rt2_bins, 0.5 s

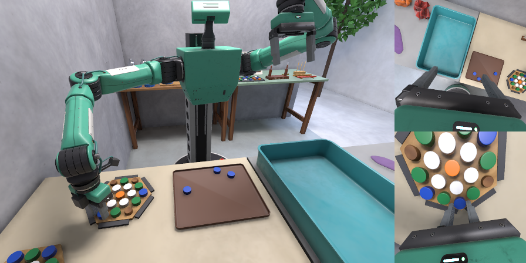R 636 -575 810, 0 0 -100, 64 77 0, 29. L 619 59 1230, 39 1 -92, -4 -100 -3, 110. Base. Camera 1081 -391 1313, -83 26 -50, 30 95 -1

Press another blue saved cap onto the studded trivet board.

0 128 128 135 128 128 128 254 128 128 128 128 128 128 0 128 128 128
